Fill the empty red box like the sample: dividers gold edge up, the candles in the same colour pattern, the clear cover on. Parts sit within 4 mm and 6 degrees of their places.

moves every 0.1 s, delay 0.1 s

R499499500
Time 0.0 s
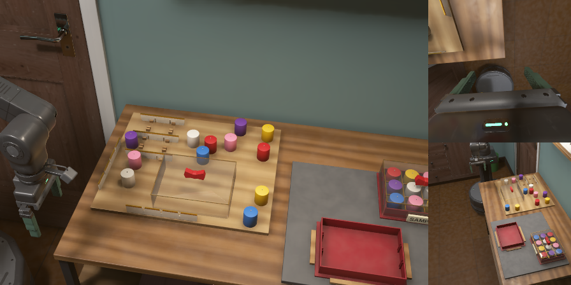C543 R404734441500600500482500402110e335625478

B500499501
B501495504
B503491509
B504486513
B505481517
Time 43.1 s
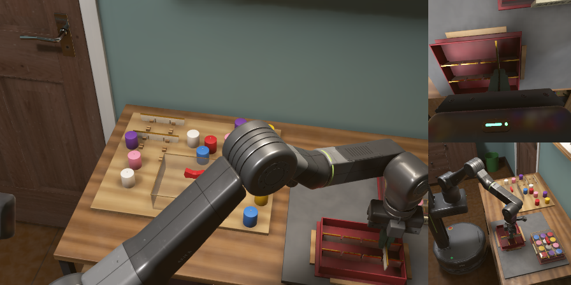C543 R599753431500600500598500482002e518656408

R498513499
R499513499
R499511500
R499508500
hold
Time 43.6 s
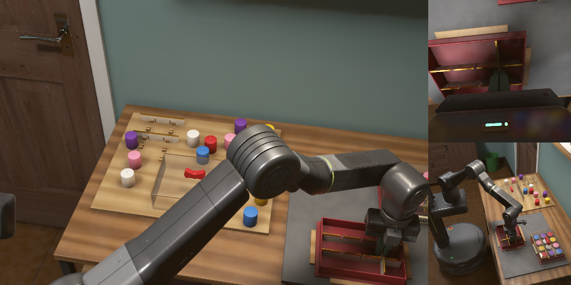C543 R599760431499600500598500482002e519659409

R499500499
R499499499
hold
R499499499500500500514
hold
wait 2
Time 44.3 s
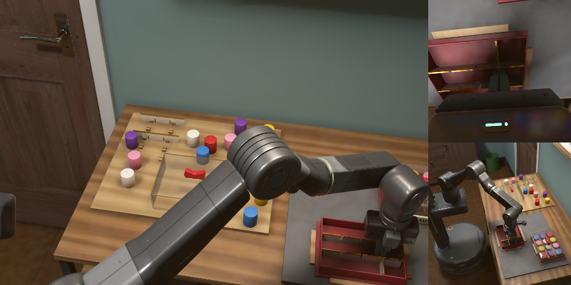C543 R599761431500600500598500482002e520659409

hold
hold
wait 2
R499492500
R498484500
R495473503500499499500
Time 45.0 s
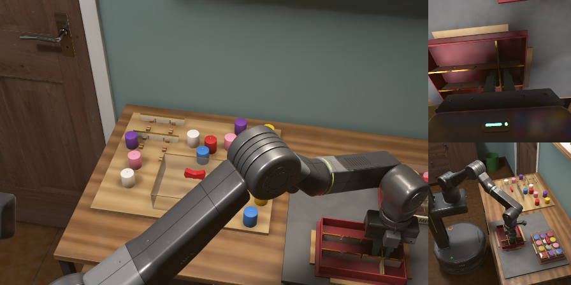C543 R599759431499600500598500482016e519658408

R489466507500497499500
R476470516500493500500
R465479524500489500497
R458489529500487500500
R456495531500486501500
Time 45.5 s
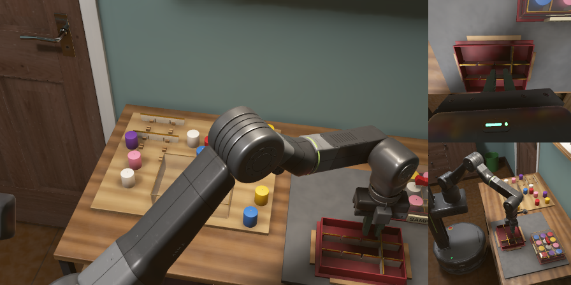C543 R585745441501600500600499497013e506645411

R456498531500486501500
R456498531500486500500
R456498531500486500500
R456499531501487500500
R456499531501487500500
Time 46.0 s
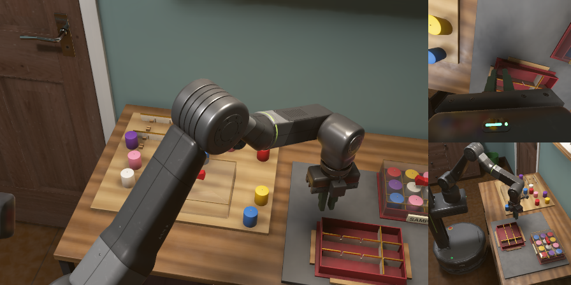C543 R563744457500600500598500521013e492638418

R456498531500486501500
R456498531500486500500
R456499531500486500500
R456499531500486500500
R456499531500487501500
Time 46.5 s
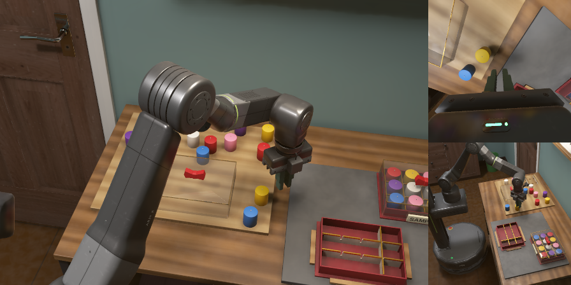C543 R539744475500600500589500546013e479635425

R456498531501487501500
R457498531501486500500
R456498531500486500500
R456499531500487500500
R456499531500487500500
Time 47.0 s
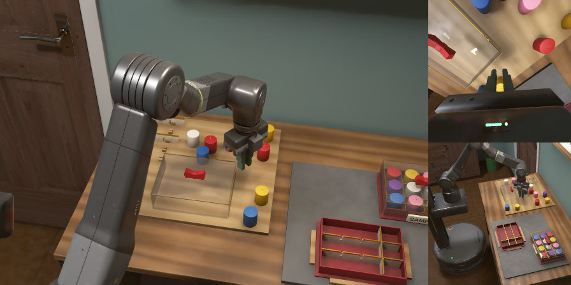C543 R515744493500600500573500568013e466635432

R457499531500486500500
R457499531501486501500
R457499531501486501500
R456499531500486500500
R456498531500486500500
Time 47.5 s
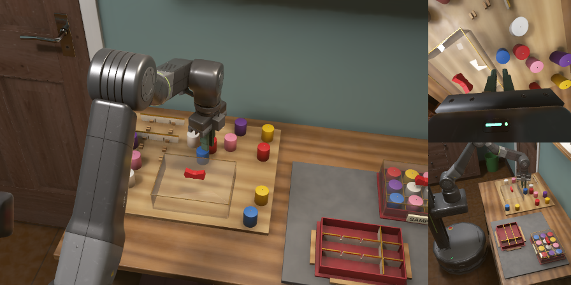C543 R491744511500600500553500585013e454638440

R457498531501487500500
R457499530501487500500
R457500530500487500500
R460502529500487501500
R466506525500489501500
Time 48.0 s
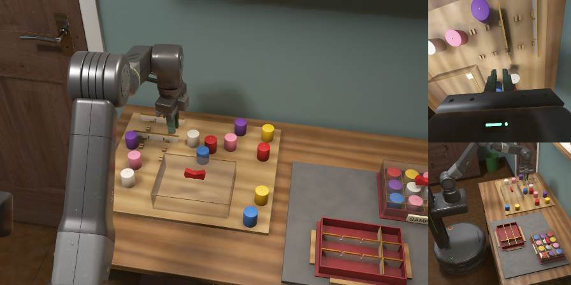C543 R467744528501600500529500596013e443646449

R474509518501492500500
R485510510501495500500
R494509504
R498505501
hold
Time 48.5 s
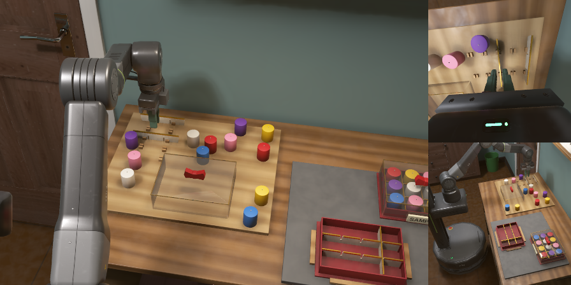C543 R457749536500600500519500598013e439651453

hold
hold
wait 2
R501499499
R502500498500499500500
hold
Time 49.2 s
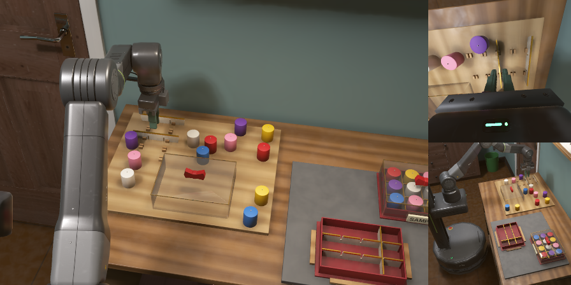C543 R457749536500600500518500598013e439651453

hold
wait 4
R500503499
R500509499
R500516499
R499521499
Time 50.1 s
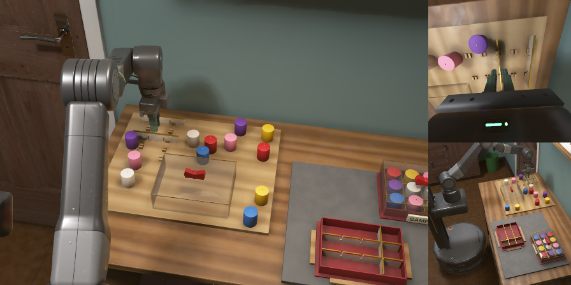C543 R457755535500600500518500598013e439653455

R499520500
R500516499
R501511499
R501506499
R500503499
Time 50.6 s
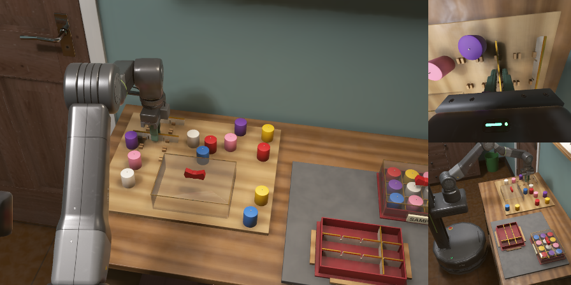C543 R457761536500600500518500598013e439656457

hold
hold
R500499499500500500487
hold
hold
hold
